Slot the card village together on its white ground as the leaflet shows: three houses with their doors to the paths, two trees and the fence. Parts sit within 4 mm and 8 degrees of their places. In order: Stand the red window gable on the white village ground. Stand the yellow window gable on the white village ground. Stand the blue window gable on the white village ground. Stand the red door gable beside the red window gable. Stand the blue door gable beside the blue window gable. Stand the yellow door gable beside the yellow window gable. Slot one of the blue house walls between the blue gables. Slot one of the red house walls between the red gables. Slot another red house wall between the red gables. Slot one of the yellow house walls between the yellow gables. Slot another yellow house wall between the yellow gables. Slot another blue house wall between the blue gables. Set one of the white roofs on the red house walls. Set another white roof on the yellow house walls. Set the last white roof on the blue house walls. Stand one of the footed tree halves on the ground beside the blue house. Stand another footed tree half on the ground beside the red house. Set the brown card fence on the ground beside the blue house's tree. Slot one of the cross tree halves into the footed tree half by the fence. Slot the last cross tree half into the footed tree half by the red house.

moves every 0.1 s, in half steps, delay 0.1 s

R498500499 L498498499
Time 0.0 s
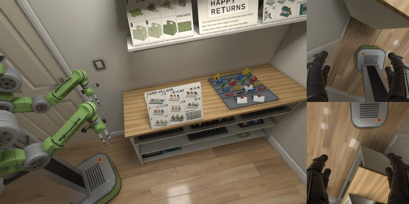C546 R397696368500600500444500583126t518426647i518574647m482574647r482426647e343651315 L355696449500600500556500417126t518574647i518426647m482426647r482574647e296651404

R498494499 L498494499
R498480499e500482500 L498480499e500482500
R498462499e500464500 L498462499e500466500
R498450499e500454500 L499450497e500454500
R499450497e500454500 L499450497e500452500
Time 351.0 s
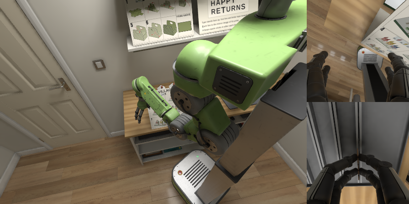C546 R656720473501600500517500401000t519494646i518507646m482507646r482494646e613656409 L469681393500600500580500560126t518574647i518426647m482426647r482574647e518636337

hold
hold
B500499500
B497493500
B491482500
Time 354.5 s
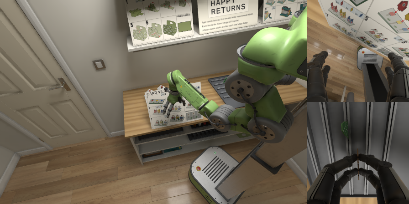C546 R667716498503600502518501402000t519494646i518507646m482507646r482494646e652656421 L515681401500600500580500560126t518574647i518426647m482426647r482574647e564636345

R395498512
R396498506503498499500
R395498503503498499500
R395498499503498499500
R397498495503498499500
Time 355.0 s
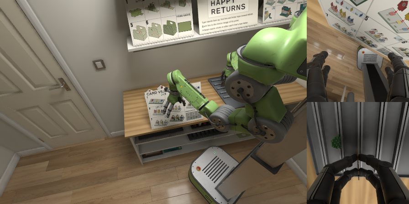C546 R639716501505600504519503402000t519494646i518507646m482507646r482494646e645657422 L515681401500600500580500560126t518574647i518426647m482426647r482574647e564636344

R396498492
R396498492502500501500
R396498492503498499500
R395498490503498499500
R396498488503498499500
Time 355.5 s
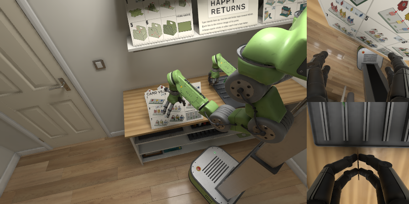C546 R610716499508600506521504402000t519494646i518507646m482507646r482494646e637656424 L515681401500600500580500560126t518574647i518426647m482426647r482574647e565636344

R396498488
R398498484503500499500
R397496482
R400498476503498499500
R399496474
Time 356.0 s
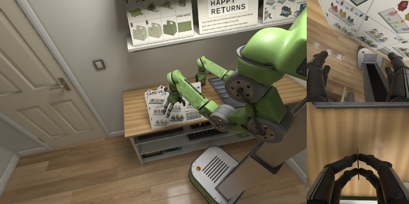C546 R582716496510599508521506402000t519494646i518507646m482507646r482494646e625652429 L515681401500600500580500560126t518574647i518426647m482426647r482574647e565636344

R400498467502498501500
R403498462503498499500
R406498455503498499500
R408496451
R413496447502498501500
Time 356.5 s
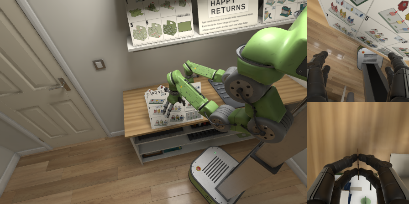C546 R555716486512599510523508403000t519494646i518507646m482507646r482494646e609646431 L515681401500600500580500560126t518574647i518426647m482426647r482574647e565636344

R421498444
R430498444502500501500
R441498448
R456506458
R470514467
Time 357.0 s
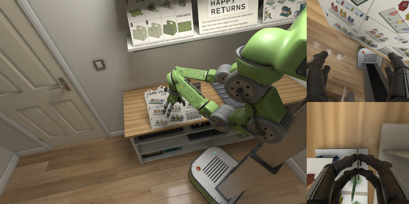C546 R535716472512599512524509403000t519494646i518507646m482507646r482494646e595639428 L515681401500600500580500560126t518574647i518426647m482426647r482574647e565636344

R485518481
R496516494
R503510499
hold
hold
